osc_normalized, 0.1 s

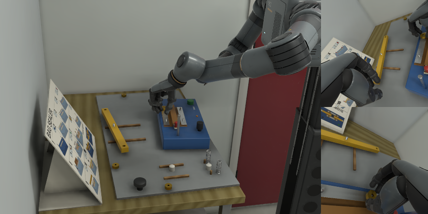R 501 -122 95, 0 0 -100, 93 -37 0, 23, tips 17 27 123, 25 68 124, 6 65 124, -14 43 56. L 520 149 208, -1 0 -100, -82 57 1, 12, tips 16 -33 124, 25 -61 125, 6 -61 124, -13 -40 67. Base. Camera 591 1430 840, -4 -90 -44, -100 3 3

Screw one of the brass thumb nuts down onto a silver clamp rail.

[-0.003, -0.001, -0.001, -0.005, 0.000, 0.324, 0.47, 0.000, 0.000, 0.000, 0.000, 0.000, 0.000, 0.000, 0.000, 0.000, -0.001, -0.007, 0.019, 0.000, 0.000, 0.000, 0.000, 0.000, 0.000, 0.74, 0.000, 0.000, 0.000, 0.000, 0.000, 0.000, 0.000, 0.000, 0.000, 0.000, 0.000, 0.000, 0.000, 0.000, 0.000]
